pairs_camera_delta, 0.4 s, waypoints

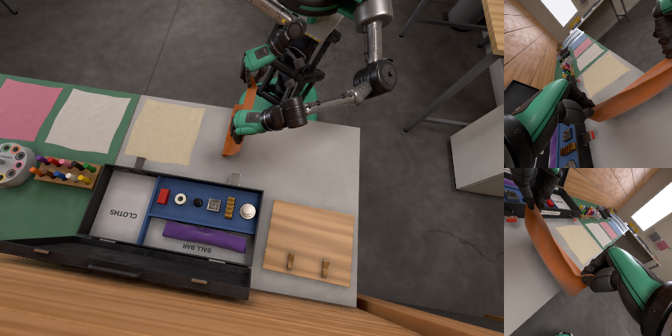R -3 -291 877, -19 38 90, -94 19 -28, 0, tips 15 43 124, 21 53 126, 3 50 125, -12 47 121, -28 49 109. L -30 -112 795, -19 32 93, 96 27 10, 0, tips 13 -43 124, 22 -50 126, 4 -49 126, -13 -47 122, -28 -49 109. Base. Camera 1687, 1 -35 -94

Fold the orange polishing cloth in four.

R: position x=+25 y=+11 z=+19 rotation rx=+0.1 ry=+0.5 rz=-0.2 thumb thumb_x=+3 thumb_y=+27 thumb_z=-13 index index_x=-1 index_y=-18 index_z=-8 middle middle_x=+1 middle_y=-6 middle_z=-3 little little_x=+0 little_y=+1 little_z=+0 | L: position x=+25 y=+12 z=+19 rotation rx=+0.1 ry=+0.2 rz=+0.0 thumb thumb_x=+5 thumb_y=-28 thumb_z=-14 index index_x=-3 index_y=+18 index_z=-8 middle middle_x=+1 middle_y=+11 middle_z=-6 ring ring_x=+0 ring_y=-1 ring_z=+0 little little_x=+0 little_y=-1 little_z=+0 | base forward=+0 left=+0 turn_left=+0.0
